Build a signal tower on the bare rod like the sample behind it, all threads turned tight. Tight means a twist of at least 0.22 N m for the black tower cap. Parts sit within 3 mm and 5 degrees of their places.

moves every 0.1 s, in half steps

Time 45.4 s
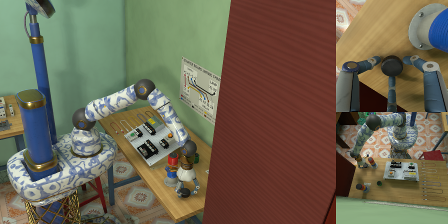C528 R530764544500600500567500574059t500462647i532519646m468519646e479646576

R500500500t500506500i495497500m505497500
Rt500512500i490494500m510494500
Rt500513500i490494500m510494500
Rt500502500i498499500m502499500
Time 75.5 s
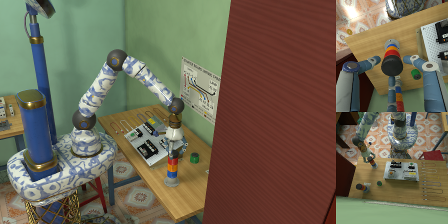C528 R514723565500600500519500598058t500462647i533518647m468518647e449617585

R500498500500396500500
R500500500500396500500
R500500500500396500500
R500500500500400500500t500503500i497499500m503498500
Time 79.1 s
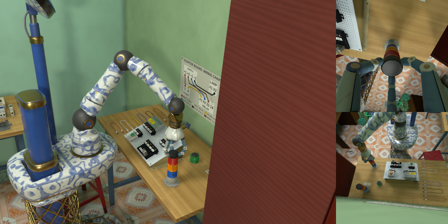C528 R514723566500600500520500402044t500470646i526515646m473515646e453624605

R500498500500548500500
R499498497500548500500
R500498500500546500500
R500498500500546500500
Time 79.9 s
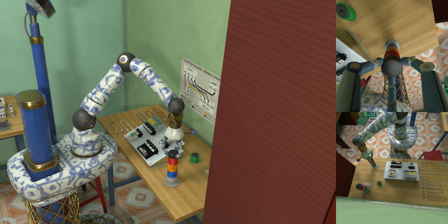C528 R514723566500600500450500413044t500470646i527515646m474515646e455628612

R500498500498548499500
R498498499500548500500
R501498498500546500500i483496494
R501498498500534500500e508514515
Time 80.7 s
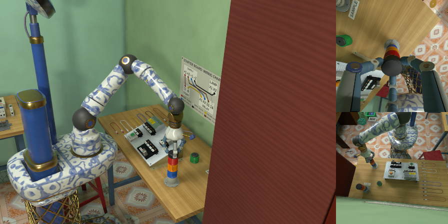C528 R515723566500600500417500445044t500470646i527513646m475517646e457632616

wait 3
Rt500508497i485498495m511490495
Rt500503499i494500498m505495498
Rt500499500i501500500m499500500
Rt500499500i501501500m499500500
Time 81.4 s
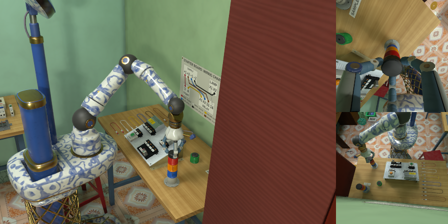C528 R515723566500600500419500441046t500469646i528514646m473517646e457632616

Rt500498500i501501500m498501500
Rt500498500i501502500m498501500
Rt500496500i504503500m496502500
Rt500496500i504503500m496502500
Rt500496500m496501500
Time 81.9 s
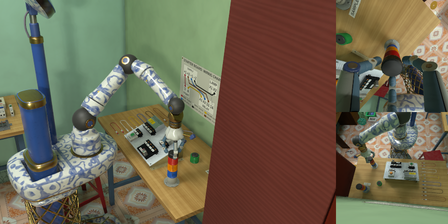C528 R515723566500600500419500442055t500464646i532517646m469519646e457632616

Rt500498500i502502500
R500498500t500497501i502502500m498501500
R500486500t500492501i506504500m493503500
R500470500t500491500i507504500m493504500
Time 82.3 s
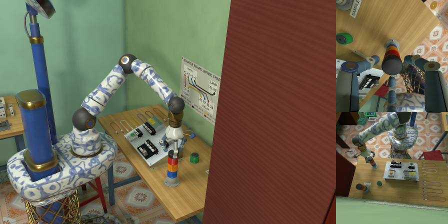C528 R515721566500600500419500442067t500458647i536520646m464521646e457632616

R498452499t500494500
R498436499
R493432501
R486436501
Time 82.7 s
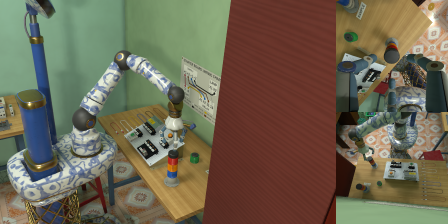C528 R513708566500600500419500442076t500454646i540523646m460523646e452627615

R474446502
R464454503
R451462506e451476507
R443470508
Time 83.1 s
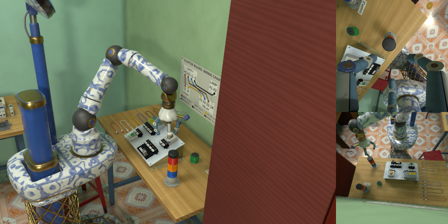C528 R506699566500600500419500442076t500454646i540523646m460523646e442621615

R448478508
R459484505
R476492503
hold
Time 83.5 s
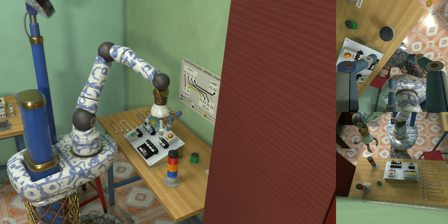C528 R497696568500600500419500442076t500454646i540523646m460523646e433618616

hold
R500500500
hold
hold
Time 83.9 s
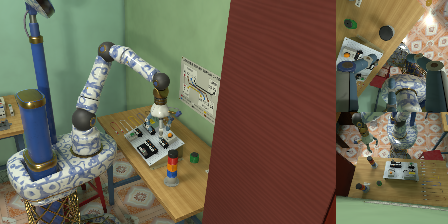C528 R497696568500600500419500442076t500454646i540523646m460523646e433618616

hold
hold
hold
hold
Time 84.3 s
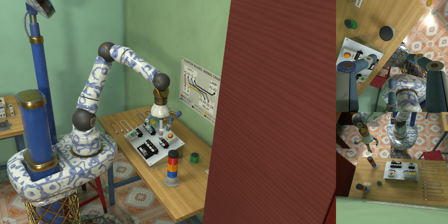C528 R497696568500600500419500442076t500454646i540523646m460523646e433618616

done
